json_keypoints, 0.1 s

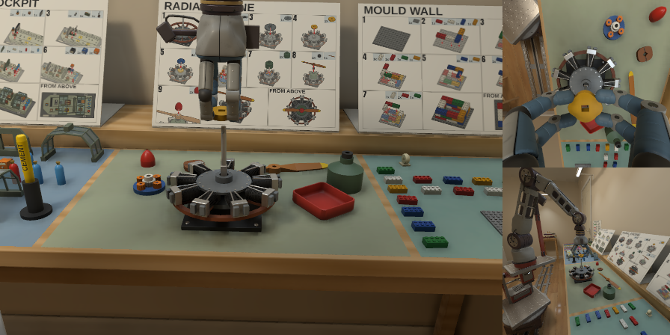R 725 211 163, -1 0 -100, 59 81 0, 27, tips 18 -23 130, 18 20 130, -18 20 130, -18 -22 131. Base. Camera 390 -319 355, 55 74 -40, 81 -59 2
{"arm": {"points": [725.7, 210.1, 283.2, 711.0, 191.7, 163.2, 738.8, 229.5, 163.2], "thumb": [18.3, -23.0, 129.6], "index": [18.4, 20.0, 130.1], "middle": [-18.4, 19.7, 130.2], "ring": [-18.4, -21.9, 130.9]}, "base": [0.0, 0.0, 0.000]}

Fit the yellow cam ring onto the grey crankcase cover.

{"arm": {"points": [726.5, 208.8, 269.2, 716.7, 196.4, 149.2, 736.3, 222.2, 149.3], "thumb": [18.3, -20.9, 128.6], "index": [18.4, 14.0, 127.1], "middle": [-18.4, 12.7, 127.1], "ring": [-18.4, -12.9, 126.9]}, "base": [-0.1, 0.2, 0.000]}
